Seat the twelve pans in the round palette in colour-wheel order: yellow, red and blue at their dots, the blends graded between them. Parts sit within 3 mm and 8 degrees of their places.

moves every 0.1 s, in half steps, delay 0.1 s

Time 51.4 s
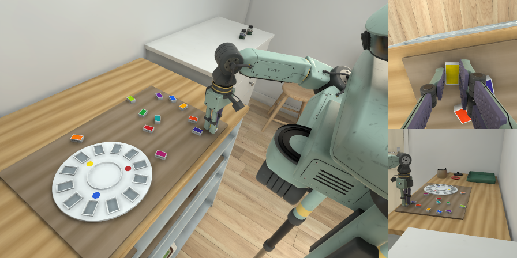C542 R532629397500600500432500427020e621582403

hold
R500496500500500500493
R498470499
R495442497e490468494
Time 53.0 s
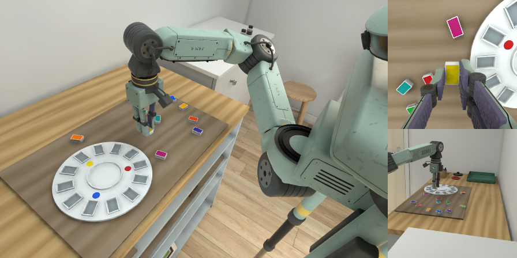C542 R476614371501600500439501421020e556570414

R382508445501494503500
R381512446500494504500
R382518447500494504500
R391522453501494503500
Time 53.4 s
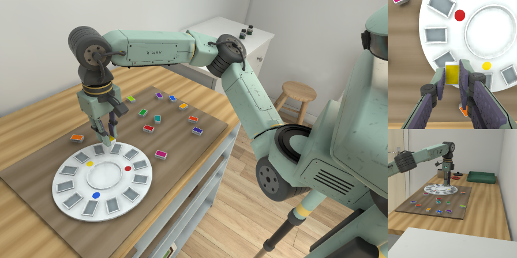C542 R448617358501600500443500418020e525571402

R421526464
R448528478
R475520492
R491508499499498502500
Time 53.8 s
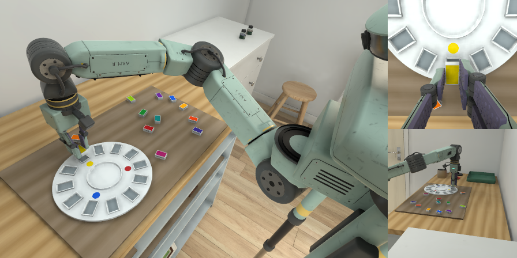C542 R436621352500600500445501417020e514574395

hold
hold
hold
hold
R502512501
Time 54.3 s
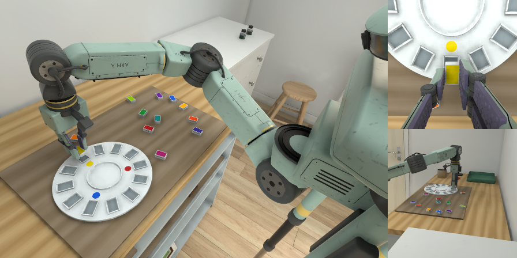C542 R436622352500600500445500416020e514574395

R502522501
R501524503
R501516503
R500512500
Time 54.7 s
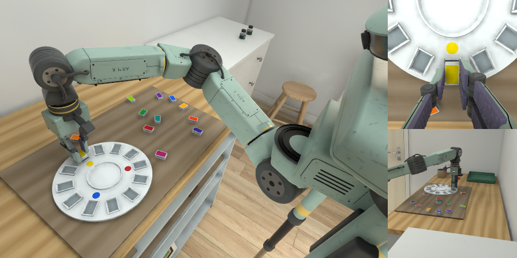C542 R436626352500600500445500416020e514576397

R500508500
hold
hold
R500500500500500500510
hold
